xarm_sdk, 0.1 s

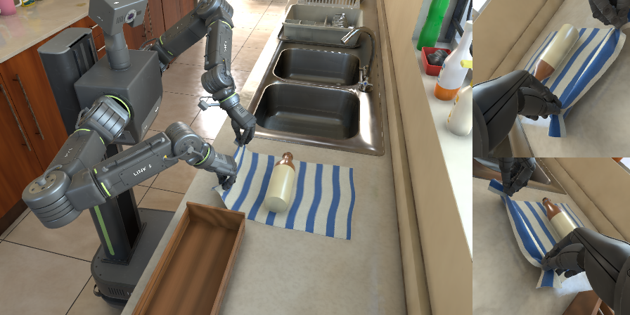R 423 -290 67, -5 10 -99, 91 41 0, 0, tips 12 36 105, 19 41 105, 3 44 107, -11 38 102, -23 40 92. L 450 -113 67, 0 0 -100, -90 43 0, 0, tips 11 -34 106, 20 -40 105, 3 -41 107, -10 -38 103, -23 -39 92. Base. Camera 568 -995 723, -12 77 -63, 99 15 0
right.set_servo_cartesian([422.6, -290.4, 67.4, -179.7, -6.7, 114.5])
right.set_gripper_position(0)
right.move_thumb(12.4, 36.1, 105.2)
right.move_index(18.9, 40.8, 105.1)
right.move_middle(3.3, 43.6, 106.6)
right.move_ring(-10.9, 38.4, 101.8)
right.move_little(-23.1, 39.9, 91.8)
left.set_servo_cartesian([449.9, -113.1, 67.1, 180.0, -0.1, -115.6])
left.set_gripper_position(0)
left.move_thumb(11.5, -34.2, 105.8)
left.move_index(19.7, -39.8, 104.8)
left.move_middle(3.0, -41.0, 106.8)
left.move_ring(-10.5, -37.9, 102.5)
left.move_little(-22.8, -39.3, 92.1)
base.move(0.0, 0.0, 0.0)

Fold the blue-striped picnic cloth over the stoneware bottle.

right.set_servo_cartesian([425.2, -290.7, 70.9, -179.9, -6.7, 114.4])
right.set_gripper_position(4)
right.move_thumb(14.6, 56.2, 97.9)
right.move_index(17.0, 31.9, 100.8)
right.move_middle(4.0, 35.7, 102.6)
right.move_ring(-10.9, 39.1, 102.2)
right.move_little(-23.0, 40.0, 91.8)
left.set_servo_cartesian([452.6, -113.6, 71.0, 180.1, -0.1, -115.5])
left.move_thumb(14.5, -55.4, 98.4)
left.move_index(16.8, -30.5, 100.7)
left.move_middle(3.7, -34.5, 103.6)
left.move_ring(-10.5, -38.7, 102.5)
left.move_little(-23.1, -40.2, 92.0)
base.move(-0.1, -0.2, 0.0)
